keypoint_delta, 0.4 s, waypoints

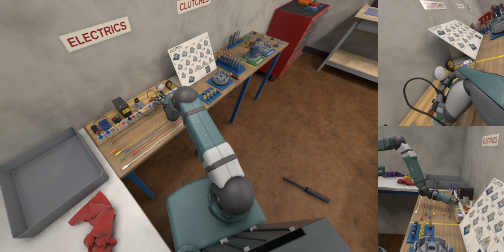R -227 719 762, -87 25 43, 46 5 89, 0, tips 18 35 106, 19 56 108, 6 45 62. Base. Camera 1629, 0 81 59, 100 0 0

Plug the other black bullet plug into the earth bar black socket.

R500498500503507500503507500t502510496i501489493m500500500 B500500500
